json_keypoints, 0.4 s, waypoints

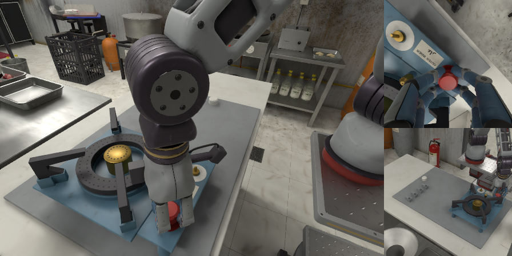R 660 384 80, 0 1 -100, -69 72 0, 10, tips 19 -12 145, 18 14 145, -18 12 145, -18 -13 145. Base. Camera 553 557 417, 31 -74 -59, -91 -41 4
{"arm": {"points": [660.2, 383.8, 200.0, 670.7, 373.8, 80.0, 650.2, 395.1, 80.0], "thumb": [18.6, -12.1, 145.4], "index": [18.4, 13.5, 145.1], "middle": [-18.4, 12.4, 145.3], "ring": [-18.4, -12.9, 145.3]}, "base": [0.0, 0.0, 0.000]}

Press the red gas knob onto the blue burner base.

{"arm": {"points": [660.2, 384.1, 203.8, 667.3, 377.4, 83.8, 653.4, 391.8, 83.9], "thumb": [18.9, -12.2, 145.4], "middle": [-18.4, 12.3, 145.4], "ring": [-18.4, -13.2, 145.4]}, "base": [0.2, 0.0, 0.000]}
